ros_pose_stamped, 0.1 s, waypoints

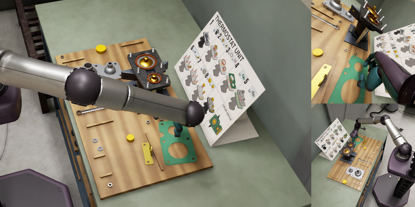R 634 -178 871, -4 -1 -100, 29 96 -2, 14, tips 17 27 106, 17 67 107, 6 45 65, -10 42 58, -22 41 52. Base. Camera 175 -1045 2104, 26 61 -75, 94 -35 5
pose: {position: {x: 0.6343, y: -0.1780, z: 0.8709}, orientation: {x: -0.148, y: -0.989, z: 0.008, w: 0.018}}
gripper: {position: 0.0138}
thumb: {thumb_x: 0.0171, thumb_y: 0.0270, thumb_z: 0.1058}
index: {index_x: 0.0174, index_y: 0.0669, index_z: 0.1072}
middle: {middle_x: 0.0062, middle_y: 0.0446, middle_z: 0.0645}
ring: {ring_x: -0.0101, ring_y: 0.0421, ring_z: 0.0576}
little: {little_x: -0.0216, little_y: 0.0411, little_z: 0.0523}
base: {forward: 0.0000, left: 0.0000, turn_left: 0.000}

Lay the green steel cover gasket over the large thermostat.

pose: {position: {x: 0.6305, y: -0.1659, z: 0.9161}, orientation: {x: -0.330, y: -0.942, z: 0.025, w: 0.056}}
gripper: {position: 0.0098}
thumb: {thumb_x: 0.0171, thumb_y: 0.0297, thumb_z: 0.1049}
index: {index_x: 0.0173, index_y: 0.0639, index_z: 0.1062}
middle: {middle_x: 0.0062, middle_y: 0.0443, middle_z: 0.0662}
ring: {ring_x: -0.0103, ring_y: 0.0417, ring_z: 0.0583}
little: {little_x: -0.0213, little_y: 0.0412, little_z: 0.0525}
base: {forward: 0.0000, left: 0.0001, turn_left: 0.000}
